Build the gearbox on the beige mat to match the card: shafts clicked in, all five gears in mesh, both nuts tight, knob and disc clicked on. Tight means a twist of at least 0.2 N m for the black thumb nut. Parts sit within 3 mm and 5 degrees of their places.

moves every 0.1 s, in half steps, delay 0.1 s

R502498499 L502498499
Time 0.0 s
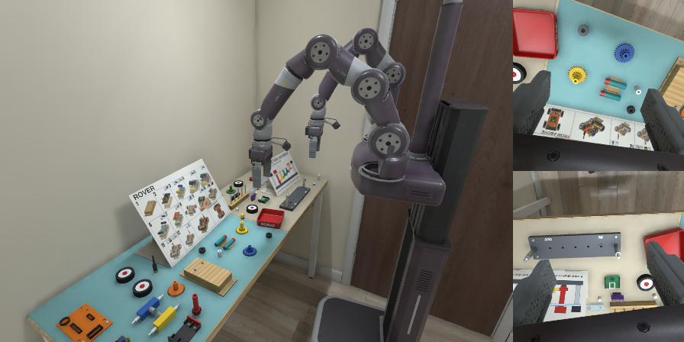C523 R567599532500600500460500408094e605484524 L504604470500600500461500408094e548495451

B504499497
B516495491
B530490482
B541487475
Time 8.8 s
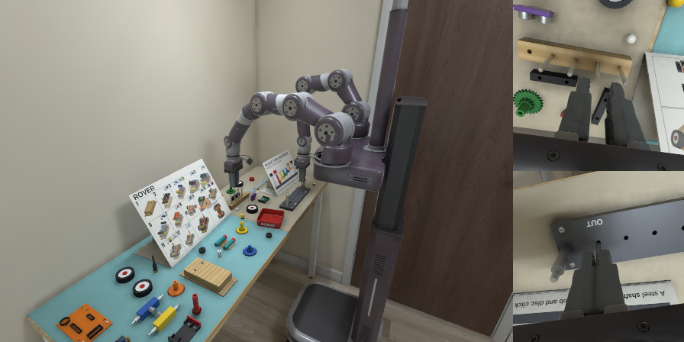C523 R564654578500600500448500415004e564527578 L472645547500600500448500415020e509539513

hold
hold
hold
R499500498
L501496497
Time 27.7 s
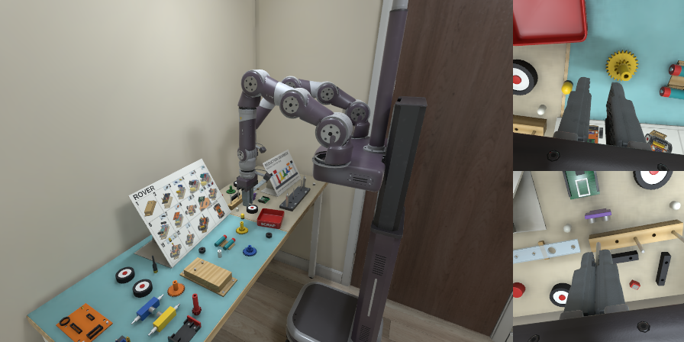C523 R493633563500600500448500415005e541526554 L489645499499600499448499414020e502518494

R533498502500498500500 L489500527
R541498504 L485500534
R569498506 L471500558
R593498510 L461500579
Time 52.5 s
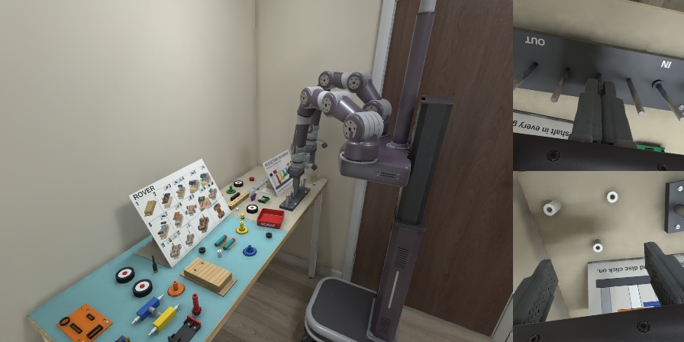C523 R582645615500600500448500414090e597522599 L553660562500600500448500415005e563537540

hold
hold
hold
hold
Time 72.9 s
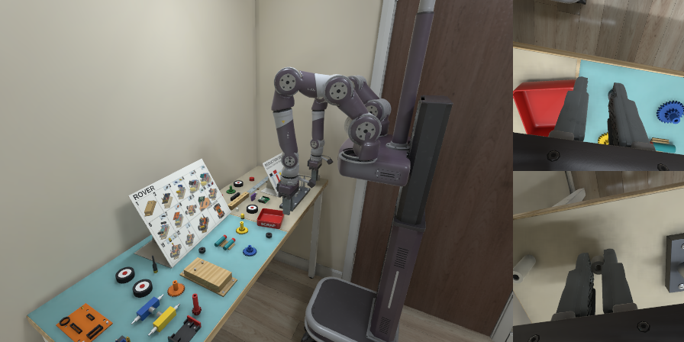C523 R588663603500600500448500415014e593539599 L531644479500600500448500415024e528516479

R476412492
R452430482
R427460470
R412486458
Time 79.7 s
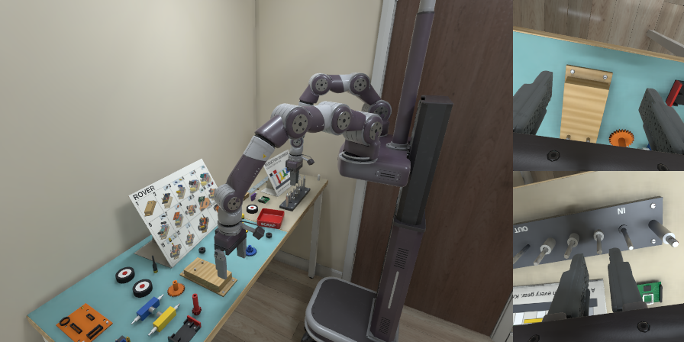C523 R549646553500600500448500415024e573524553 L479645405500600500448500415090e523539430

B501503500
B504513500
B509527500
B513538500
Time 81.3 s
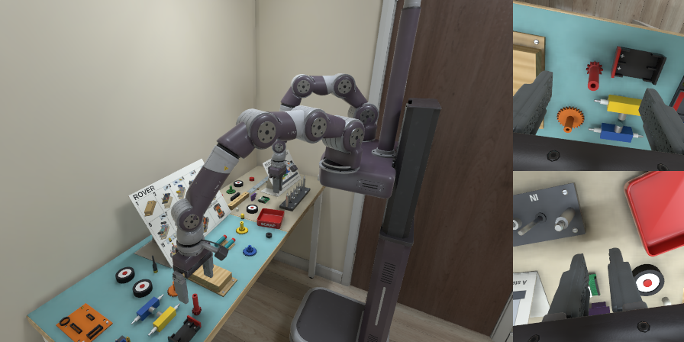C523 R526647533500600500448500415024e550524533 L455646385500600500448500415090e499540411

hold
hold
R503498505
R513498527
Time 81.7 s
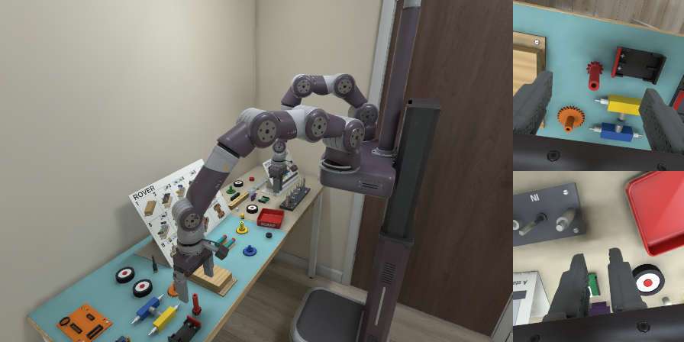C523 R526646534500600500448500415024e550524533 L455645385499600500448500415090e500539411

R524496554
R535494578
R544494591
R550494596
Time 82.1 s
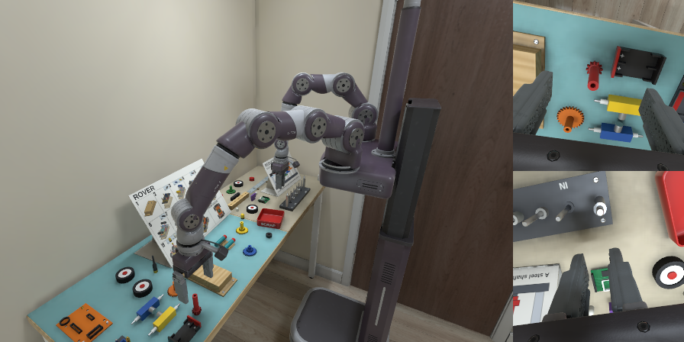C523 R531646547500600500448500415024e552523541 L455645385500600500448500415090e499539411

R552494595
R554494591
R557494589
R563494587
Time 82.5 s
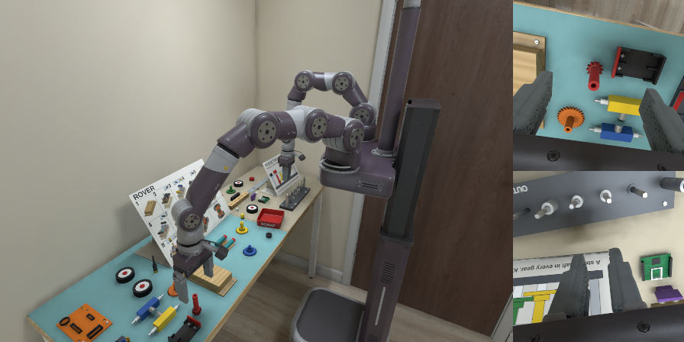C523 R544645569500600499448499415024e561521561 L455645385500600500448500415090e499540411

R565494586
R568494584
R572494582
R574494578
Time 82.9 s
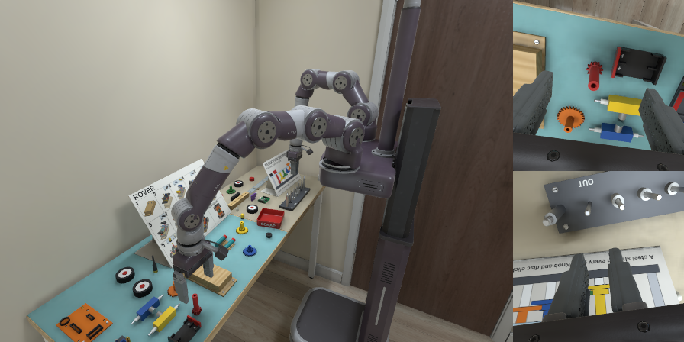C523 R558644587499600499448499415024e572520575 L455645385500600500448500415090e499540410

R577494576
R581494574
R583494570
R586494567
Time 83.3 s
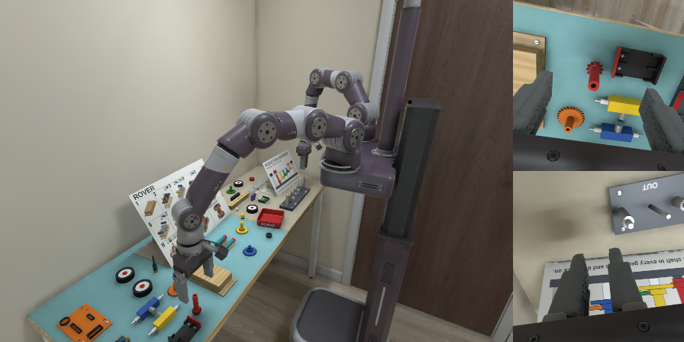C523 R572643601499600499448499415024e582519583 L455645385500600500448500415090e499540410

R588496564
R588496559
R588494556
R575496544
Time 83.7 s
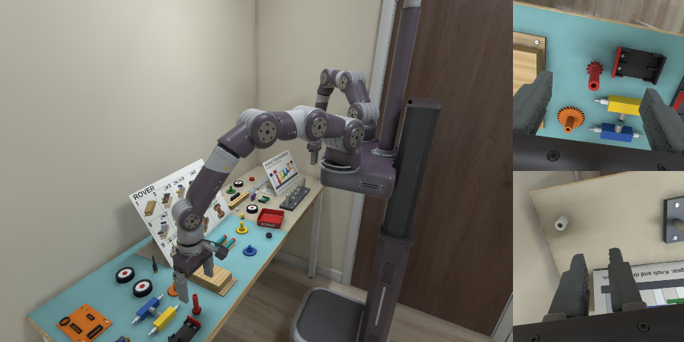C523 R590642614499600500448499415024e597520591 L455645385500600500448500415090e499540410

R556496533
R531498518
hold
hold
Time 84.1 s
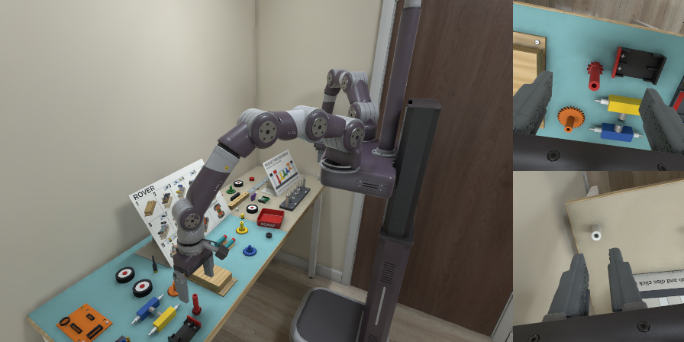C523 R600641620499600500448500415024e606520594 L455645386500600500448500415090e499540411

hold
hold
hold
R501522504
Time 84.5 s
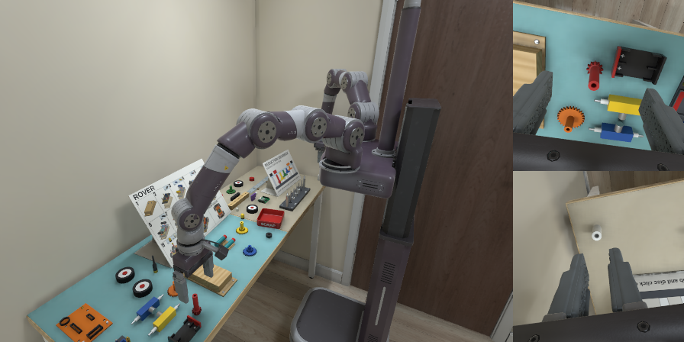C523 R600641620500600500448500415024e606520594 L455645385500600500448500415090e499540411

R499546510
R500558507
R502560503
R502562499
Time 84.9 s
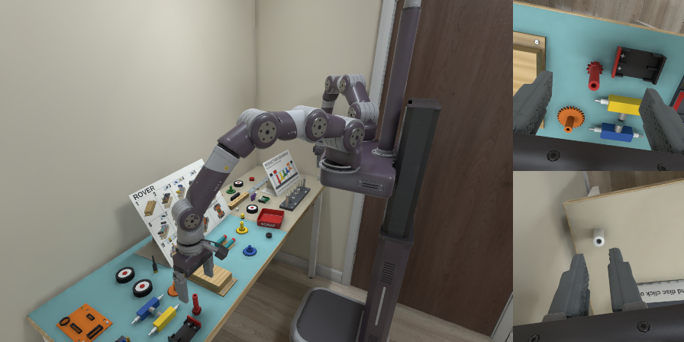C523 R600651622500600500448500415024e605528597 L455645386500600500448500415090e499540411

R502560499
R502550499
R502540499
R502534499
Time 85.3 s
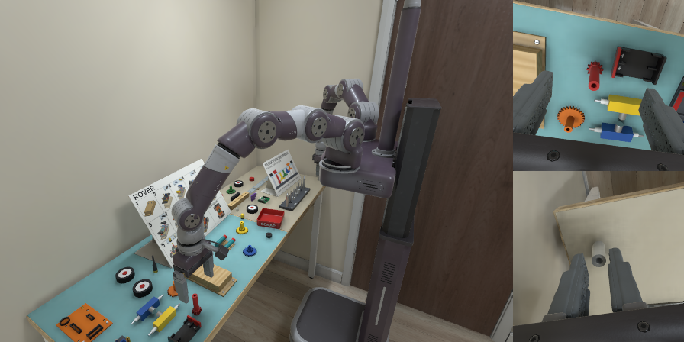C523 R600664622500600500448500415024e604540600 L455645385500600500448500415090e499540411

R502530499
R502516499
R503504501
hold
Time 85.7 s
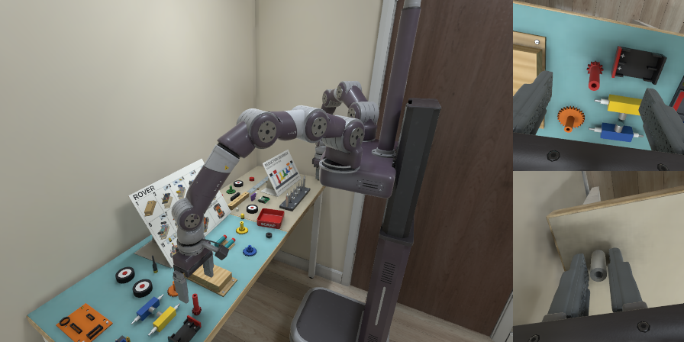C523 R600669622500600500448500415024e604545601 L455645385500600500448500415090e499540411

R502498499500500500476
hold
hold
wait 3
R503478501
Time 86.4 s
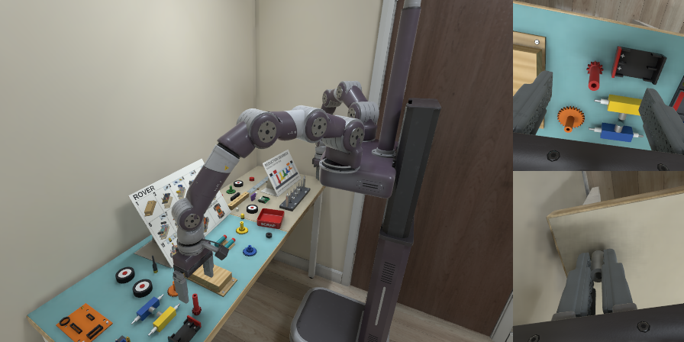C523 R600669621500600500448500415013e604545601 L455645385500600500448500415090e499540411

R503458501
R502446499
R502444499
R502444499
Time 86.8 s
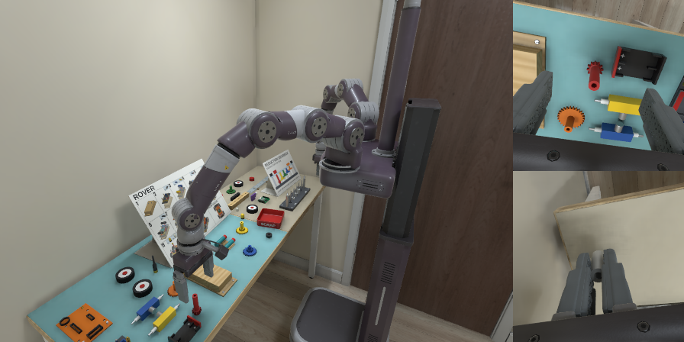C523 R600661622500600501448500415013e604538600 L455645386500600500448500415090e499540411

R502446499
R503444501
R503446501
R501452497
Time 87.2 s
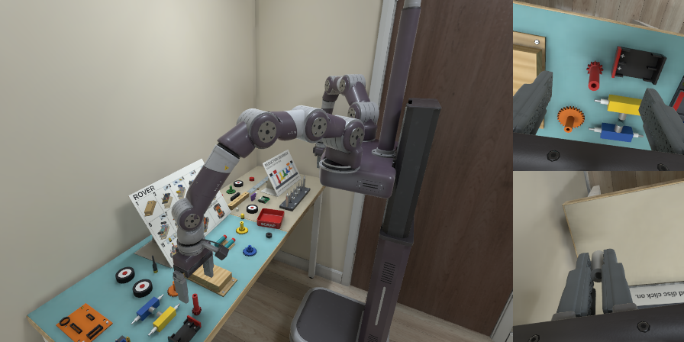C523 R600649621500600500448500415013e605527597 L455645385500600500448500415090e499540411

R493462493
R469478490
R443490483
R421498471
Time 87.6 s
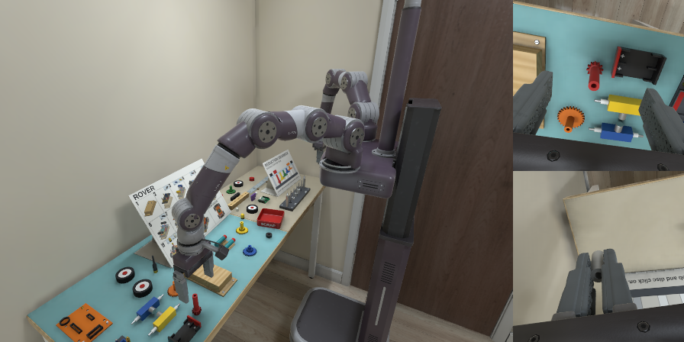C523 R597641620500600500448500415013e603520593 L455645385499600500448500415090e499540411

R406502460
R407504444
R414504430
R430502417
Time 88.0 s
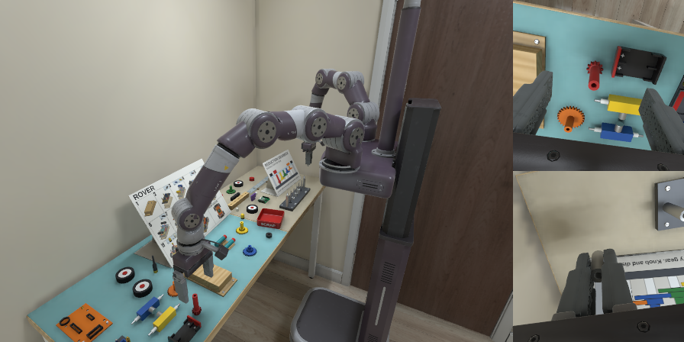C523 R578642611501600500448501415013e589520588 L455645386500600500448500415090e499540411

R442504406
R459504400
R473506398
R483512417
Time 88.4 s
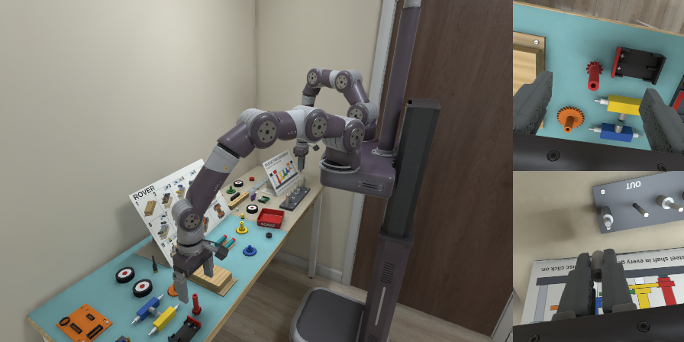C523 R564642592501600501448501415013e577518578 L455645385500600500448500415090e499540411

R494518444
R501512473
hold
R503500501
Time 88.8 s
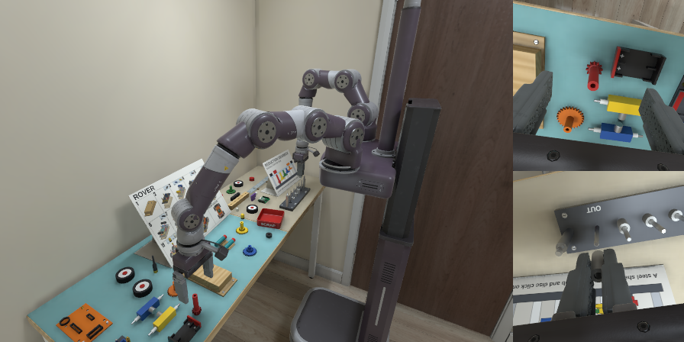C523 R562645579500600500448500415013e571520572 L455645385500600500448500415090e499540411

hold
hold
hold
R509508496
R516516494e506516498 Le499500498
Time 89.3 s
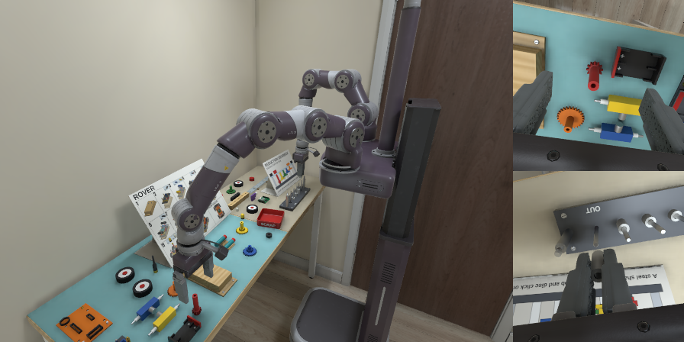C523 R562645579500600500448500415013e571520571 L455645385500600500448500415090e499540411

R512516497e508516497 Le499500498
R507510500e505512497 Le499500498
R503510501e502510499 Le499500498
R503510501e502512499 Le499502498
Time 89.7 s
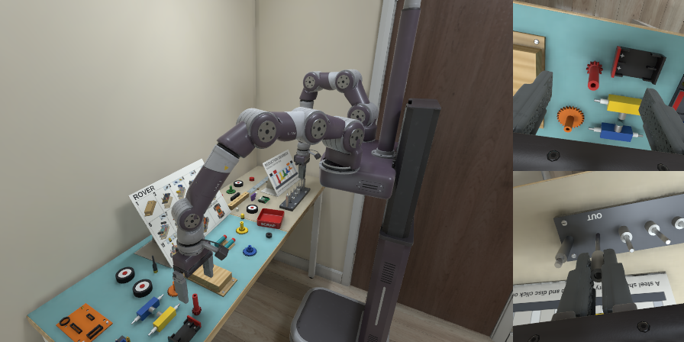C523 R564648578500600500448500415013e572523571 L455645385499600500448500415090e499539410

hold
R503500501
hold
hold
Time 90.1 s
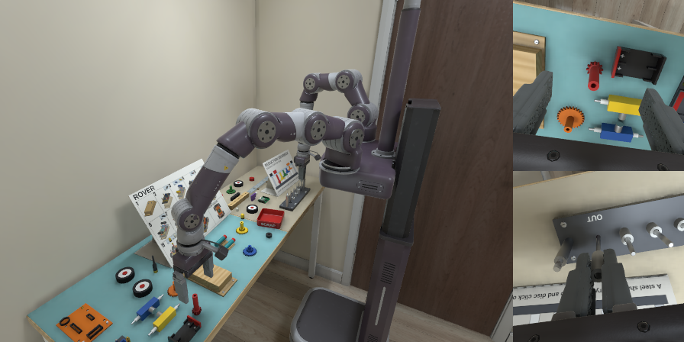C523 R564650578500600500448500415013e572524571 L455645385500600500448500415090e499539410

R501524502
R501548502e473544525 L501500502500500500460e501502502
R501556502e466552532 L494514509500500500460e492520506
R503554501501498502500e475550524 L487532516500500500460e489536509
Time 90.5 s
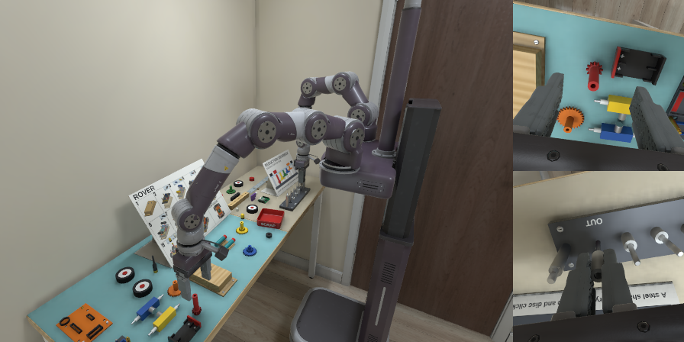C523 R564657578501600500448500415013e570529574 L455646385500600500448500415054e499540410

R503544501 L486546514500500500475e488550508
R502530499501500502515 L489550509
R503514498500500500511 L498550504
R503504501500500500500 L502548503499500503500
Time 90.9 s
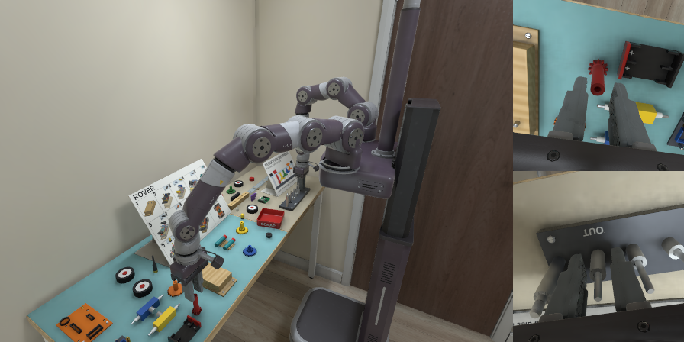C523 R563666578500600500449500414028e566538577 L452656388500600501448501415025e497550412

L503542501
R503498501 L503534501
L503518501
hold
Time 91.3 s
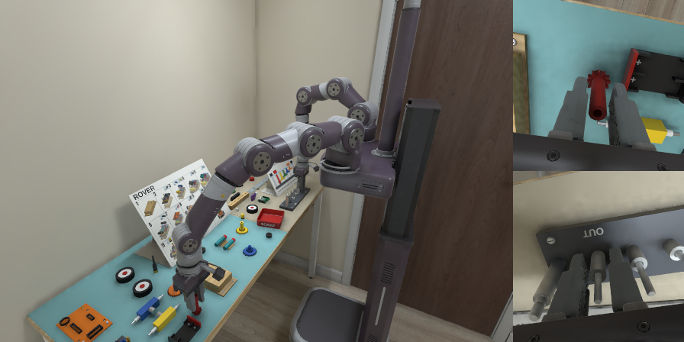C523 R564666578500600500449500414024e566539577 L452665388500600501448500415025e497559412

L503498501
L503498501500500500475
hold
hold
hold
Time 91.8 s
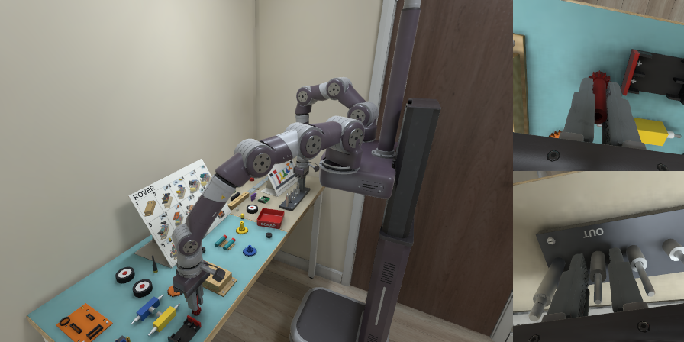C523 R564666578500600500449500414024e566539577 L452665388500600500448500415014e497560412

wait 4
L503496501
hold
hold
hold
R503476501 L503466501
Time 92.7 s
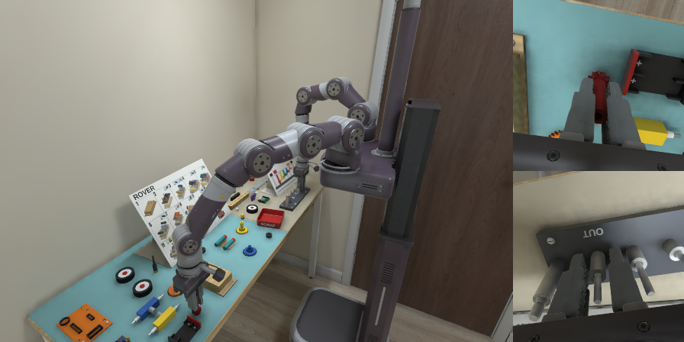C523 R564666578500600500449500414024e566539577 L452665388500600500448500415014e497560412

R503452501 L503432501
R501430502 L503406501
R506422501 L503400505
R524434500 L495408525
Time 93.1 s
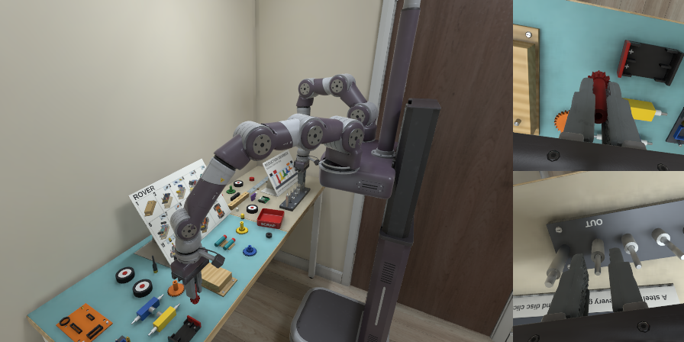C523 R564654578500600500449500414024e568530575 L452651388499600500448499415014e497548412

R546458500 L491432552
R559474502 L499460580
R563484501 L515484598
R552490499 L530494603
